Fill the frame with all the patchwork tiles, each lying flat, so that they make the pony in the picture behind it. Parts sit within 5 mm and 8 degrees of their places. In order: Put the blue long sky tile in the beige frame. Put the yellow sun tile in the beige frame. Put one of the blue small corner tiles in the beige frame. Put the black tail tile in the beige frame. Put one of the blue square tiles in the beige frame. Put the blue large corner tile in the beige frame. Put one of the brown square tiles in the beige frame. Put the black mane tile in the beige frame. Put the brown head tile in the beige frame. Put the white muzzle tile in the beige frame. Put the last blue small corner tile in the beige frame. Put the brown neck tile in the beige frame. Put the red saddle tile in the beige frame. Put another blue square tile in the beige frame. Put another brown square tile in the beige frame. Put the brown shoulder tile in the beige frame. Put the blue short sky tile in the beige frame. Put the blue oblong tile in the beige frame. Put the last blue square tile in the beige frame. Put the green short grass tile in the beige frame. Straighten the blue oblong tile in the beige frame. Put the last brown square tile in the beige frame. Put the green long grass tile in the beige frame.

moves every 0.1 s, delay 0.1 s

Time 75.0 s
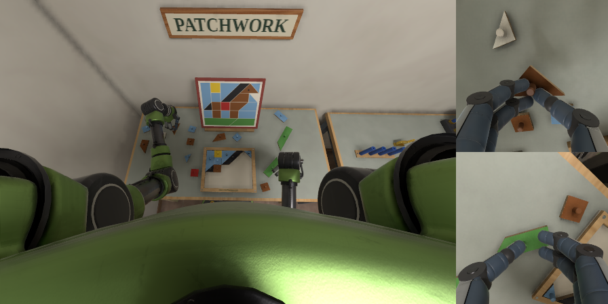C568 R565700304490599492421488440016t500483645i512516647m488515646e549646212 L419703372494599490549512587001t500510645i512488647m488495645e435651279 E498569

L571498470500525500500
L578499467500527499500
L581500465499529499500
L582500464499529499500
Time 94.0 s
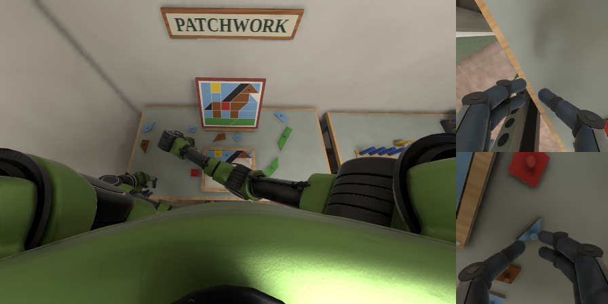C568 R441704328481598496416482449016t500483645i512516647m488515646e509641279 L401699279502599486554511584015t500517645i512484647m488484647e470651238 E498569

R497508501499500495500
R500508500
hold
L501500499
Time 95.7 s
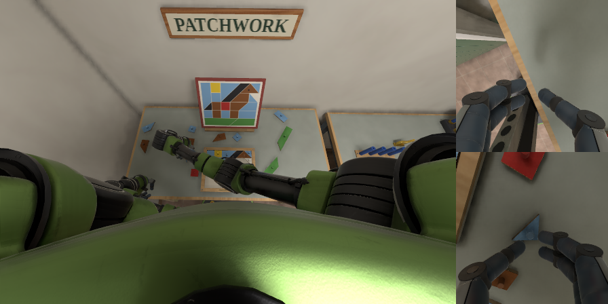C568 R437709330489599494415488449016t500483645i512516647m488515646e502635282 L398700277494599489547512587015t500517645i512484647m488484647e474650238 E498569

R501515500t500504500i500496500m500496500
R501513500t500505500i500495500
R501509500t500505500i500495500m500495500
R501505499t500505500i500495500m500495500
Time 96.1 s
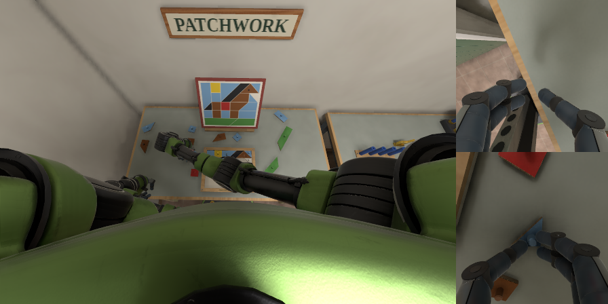C568 R437714330489599494415488449009t500487645i512513647m488512646e501634283 L398700277494599489547512587015t500517645i512484647m488484647e474650238 E498569

Rt500503500i500499500m500495500
Rt500499500m500495500
Rt500501500i500498499m500498500
Rt500504499i500495498m500499499
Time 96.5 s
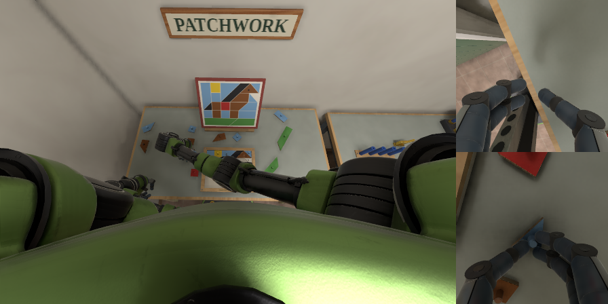C568 R437714330489599494415488449004t500489645i512512647m488506647e500634284 L398700277494599489547512587015t500517645i512484647m488484647e474650238 E498569

Rt500505498i500494498m500499498
Rt500505498
hold
R501495499
R501485499
R505474499500499500500
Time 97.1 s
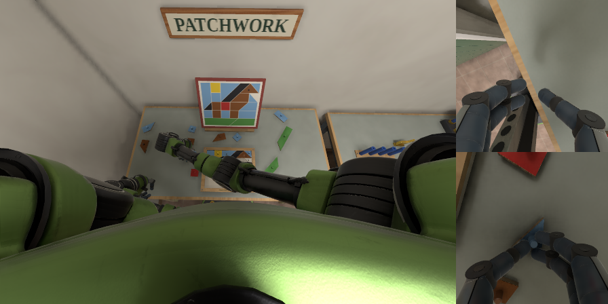C568 R437714330489599494415488449001t500490645i512512647m488505645e500634283 L398700277494599489547512587015t500517645i512484647m488484647e474650238 E498569

R512466498500496500500
R527469496500490500500
R547479493500483500500
R567490491500476500500
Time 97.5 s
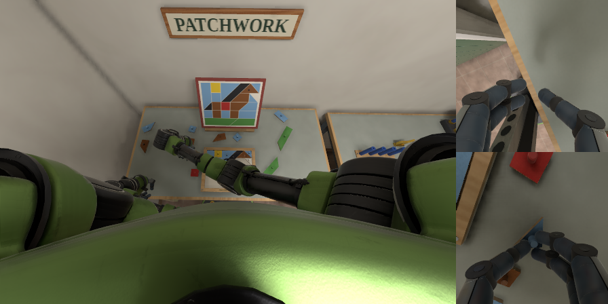C568 R440705330489599493417487446001t500490645i512512647m488505645e506639281 L398700277494599489547512587015t500517645i512484647m488484647e474650238 E498569

R581497490500470500500
R589499489500467500500
R592500488500465499500
R593500488501465499500
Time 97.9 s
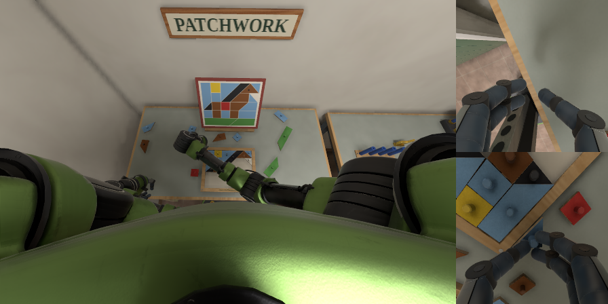C568 R464702327491599490438487423001t500490645i512512647m488505645e529651270 L398699277494599489547512587015t500517645i512484647m488484647e474650238 E498569

R593500488501464499500
R592499488501465500500
R591499488500466500500
R583501488501469500500
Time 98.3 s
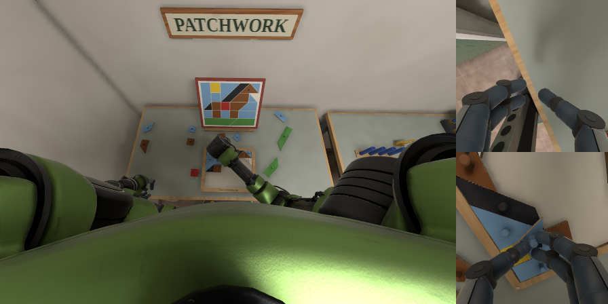C568 R491702324496599488469487406001t500490645i512512647m488505645e553656253 L398699277494599489547512587015t500517645i512484647m488484647e474650238 E498569

R570505490501473499500
R551509492501480499500
R531514495501488499500
R515515498
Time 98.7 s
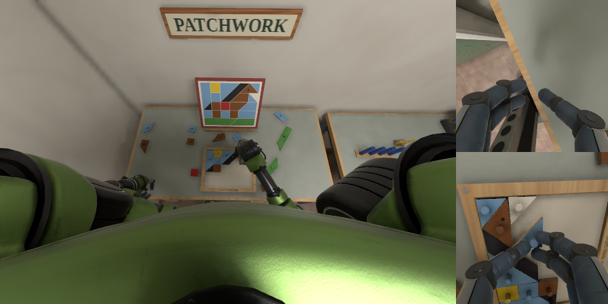C568 R520704320500599487506487401001t500490645i512512647m488505645e563654235 L398699277494599489547512587015t500517645i512484647m488484647e473650239 E498569

R505514499500498500500
R502510500
hold
hold
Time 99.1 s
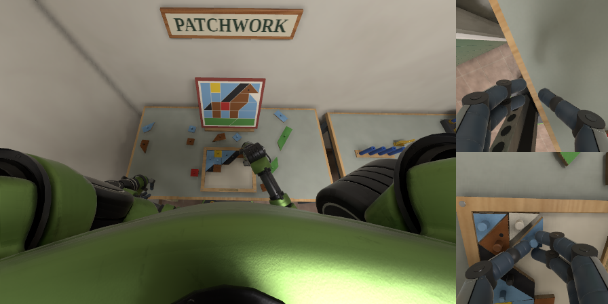C568 R524708320501599488511488401001t500490645i512512647m488505645e563653232 L398699277494599489547512587015t500517645i512484647m488484647e474650238 E498569

hold
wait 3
R499500500t500503499i500493497
hold
hold
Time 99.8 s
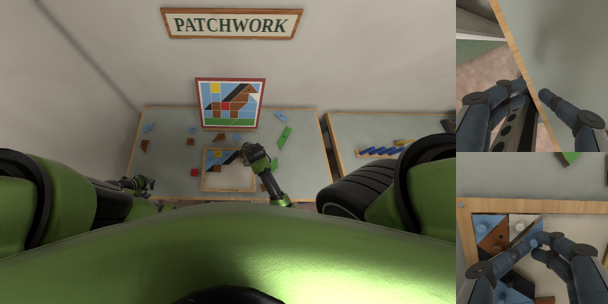C568 R524709320501599488511488401001t500490645i512512647m488505645e563653232 L398699277494599489547512587015t500517645i512484647m488484647e474650238 E498569

hold
R500500500500502499500
R500501500501504499500
R499502500
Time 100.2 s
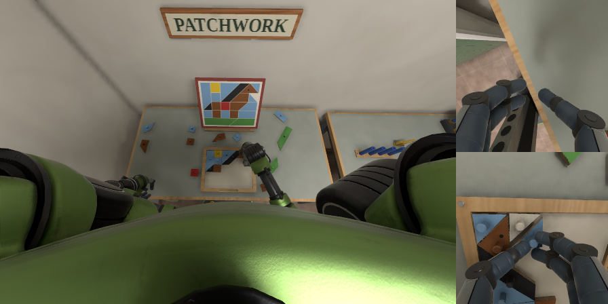C568 R524709320501599488510488401002t500490645i512512647m488505645e563653232 L398699277494599489547512587015t500517645i512484647m488484647e474650238 E498569

R499503500500503500500
R500504500
R500505500
R501506501
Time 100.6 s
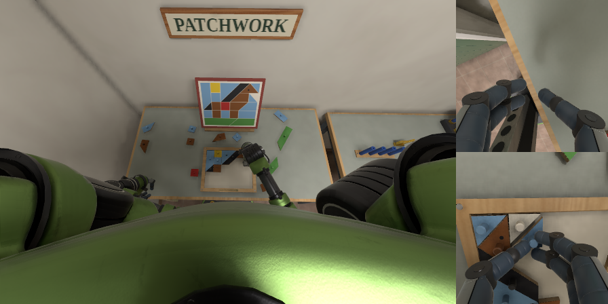C568 R523710320501599488506488401002t500490645i512512647m488505645e563653233 L398699277494599489547512587015t500517645i512484647m488484647e474650238 E498569

R501505501
R501503501
hold
hold
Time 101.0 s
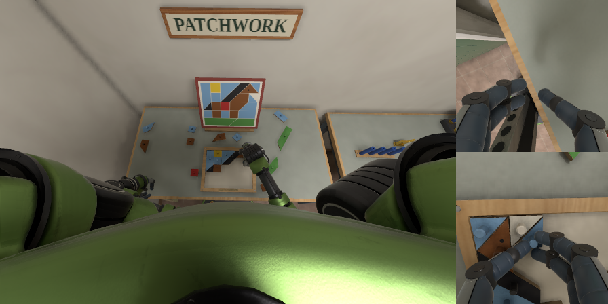C568 R524712321501599488506487401002t500490645i512512647m488505645e563653233 L398699277494599489547512587015t500517645i512484647m488484647e474650238 E498569

hold
R500501499t500502499i500497499 L503500506499504498500
R500502499t500499500i500499500 L508500514497509495500
Rt500498500i500501500m500502500 L521502532494518492500
Rt500497500i500503500m500503500 L536503546491526490500
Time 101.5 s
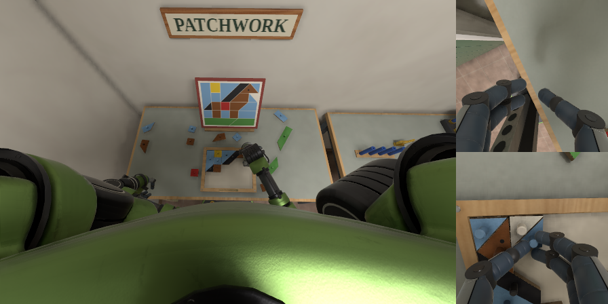C568 R524712321501599488506488401002t500489645i512512647m488505645e563653233 L399699279496599488551512585015t500517645i512484647m488484647e472650238 E498569

R500500500t500496500i500504499m500505500 L554505554492531492500
R500498500t500496500 L567505553494531496500
R501492500t500496500 L578506546498528500500
R500485501501501500500 L583506537500524503500
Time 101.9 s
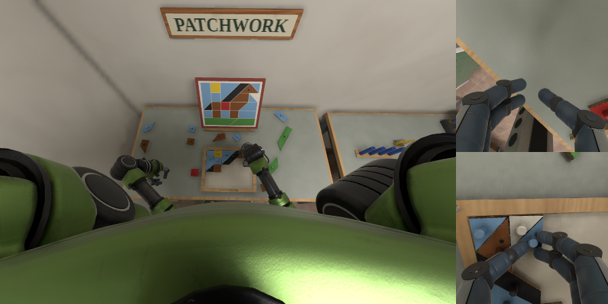C568 R524712321501599488506488401009t500486645i512516646m488509645e563653233 L414701295499598479576515564015t500517645i512484647m488484647e459653231 E498569

R494478507501505500500m500503501 L584507523503519503500
R485477516500511500500t500499501i500500501m500504502 L579509510505514503500
R471482532500522500500m500504502 L559511501509508501500
R459490545499531500500i500499500m500503501 L536511498511504499500
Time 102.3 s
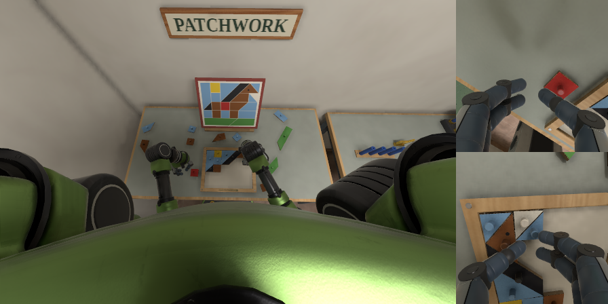C568 R522706323500599488502488401014t500484645i512517646m488512646e562654236 L441703305489597481588519543015t500517645i512484647m488484647e447652223 E498569

R450496555500538500500 L516510497511502498500
R446498559500540500500 L506508498509501498500
R446498560500541500500 L501505499506500499500
R447498559501541500500 L500502499
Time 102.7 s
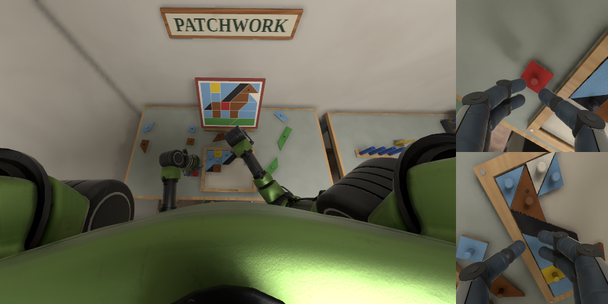C568 R507704339496599488463487408015t500483646i512516647m488515647e550656258 L450707305488599492590514541015t500517645i512484647m488485647e443649215 E498569

R450500555501539500500
R456502548501535500500
R469505534501525500500
R482507519500515500500
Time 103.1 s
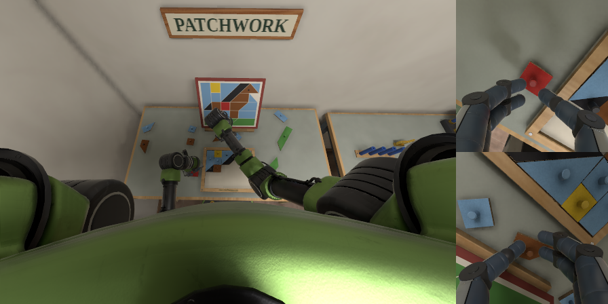C568 R490705358491599491426488434015t500483646i512516646m488515647e532649282 L450707305489599495590512542015t500517645i512484647m488484647e443649214 E498569

R493508507
R498506502
R501504500
hold
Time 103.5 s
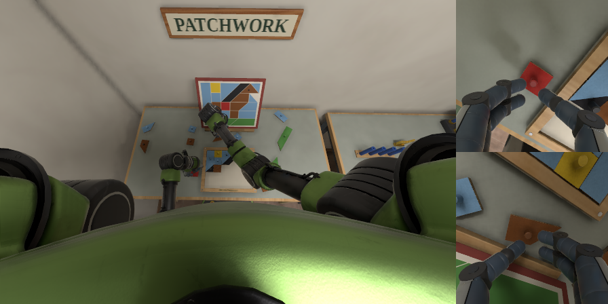C568 R485707364490599492418488444015t500483646i512516646m488515647e527645288 L450707304489599495590512542015t500517645i512484647m488484647e444649213 E498569

hold
hold
hold
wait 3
R501499498
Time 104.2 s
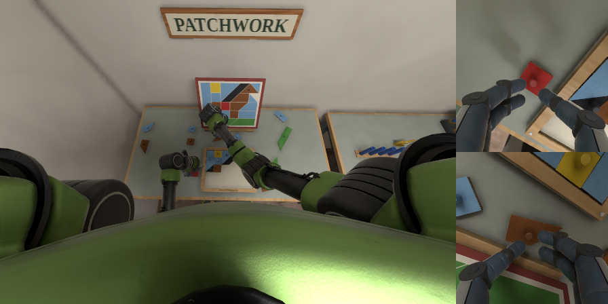C568 R485708364490599493418488444015t500483646i512516646m488515647e527645288 L450707304489599495590512542015t500517645i512484647m488484647e444649213 E498569

hold
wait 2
R501505499
R501510500
R501515500
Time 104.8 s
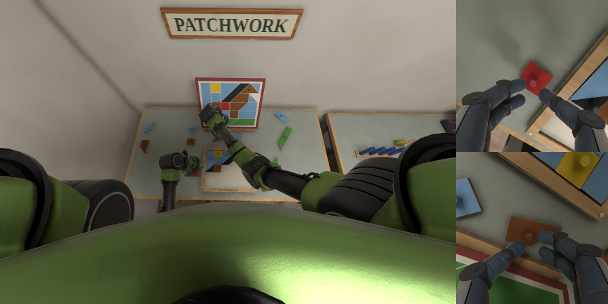C568 R485708364490599493418488444015t500483646i512516646m488515647e527645288 L450707304489599495590512542015t500517645i512484647m488484647e444649213 E498569

R501516500t500505500i500496500m500496500
R501513499i500495500m500495500
R501509499t500506500i500495500m500495500
R500505499t500506500i500495500m500495500
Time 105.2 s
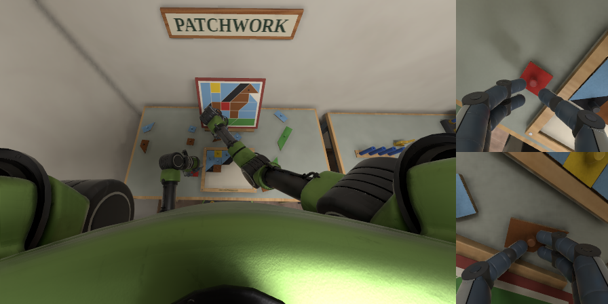C568 R485713364490599492418488444009t500486646i512513647m488513647e527645289 L450707304489599495590512542015t500517645i512484647m488485647e444649213 E498569

Rt500501500i500498500m500495500
Ri500500499m500495500
Rt500502499i500497499m500499499
Rt500506498i500495498m500498498
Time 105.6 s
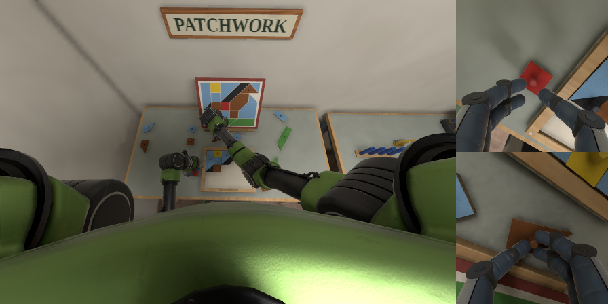C568 R485714364490599493418488444003t500489645i512512647m488507647e527645289 L450707305489599495590512542015t500517645i512484647m488484647e443649214 E498569

Ri500494498
hold
hold
R501490498
R502480497
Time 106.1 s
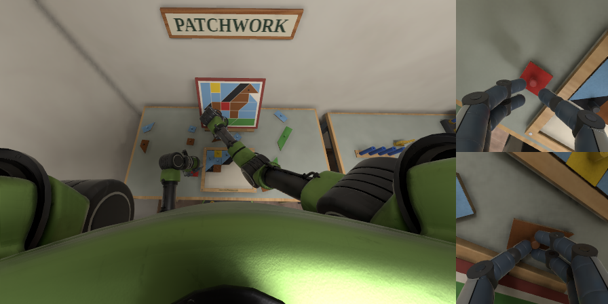C568 R485714364490599493418488444000t500491645i512512647m488505645e527645289 L450707304489599495590512542015t500517645i512484647m488485647e443649214 E498569

R508468488501502500500t500502499
R517465474500504500500t500501500m500501501
R529473455500507500500
R539484441500509500500i500495499
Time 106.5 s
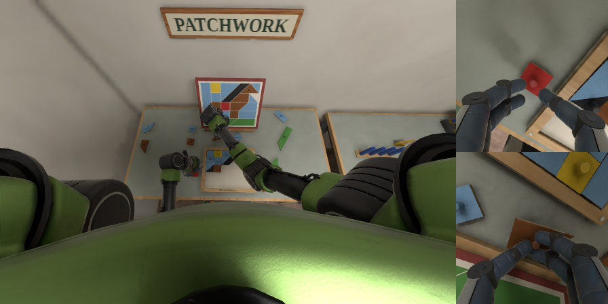C568 R487706360490599493417488445000t500491645i512512647m488505645e530647285 L451708304489599495590512542015t500517645i512484647m488484647e444649213 E498569

R546494431500511500500t500503499
R547499428499512500500
R546503429499512500500t500505498i500495498m500499499
R542507435499511500500i500494497m500498499
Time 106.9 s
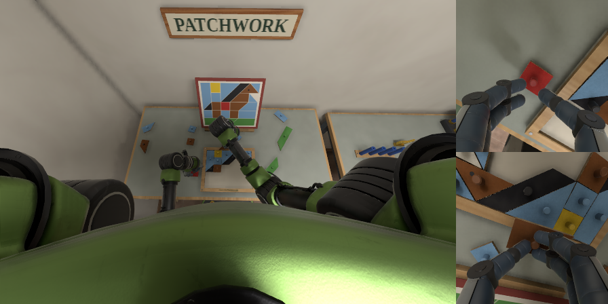C568 R499702343489599495412488454001t500491646i512511647m488506646e543654266 L450707304489599495590512542015t500517645i512484647m488484647e444649214 E498569

R532512451499508500500
R520515469i500494498
R509515486499502499500
R504513495t500503499i500495498m500501500
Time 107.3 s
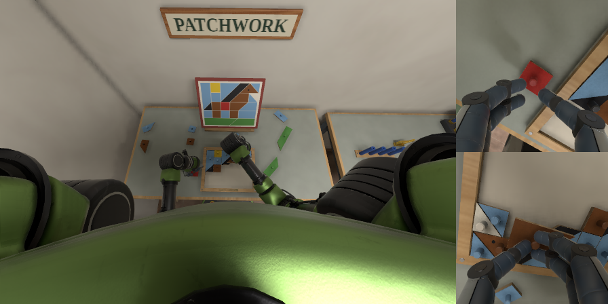C568 R512706323488599496407487465000t500491645i512511647m488505645e555656251 L450707305489599495590512542015t500517645i512484647m488484647e443649214 E498569

R501508499
hold
hold
hold
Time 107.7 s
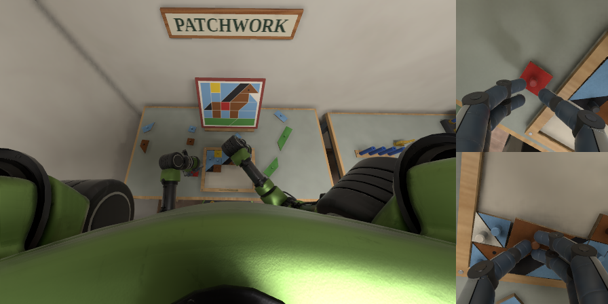C568 R513709321489599495407488465000t500491645i512511647m488506645e556656250 L450707305489599495590512542015t500517645i512484647m488484647e443649214 E498569

R501500499500497500500 L501505499
R501501500500495499500 L501511499
R501502500500495499500 L500516499
R500502500 L500516499t500496500i500505500m500504500
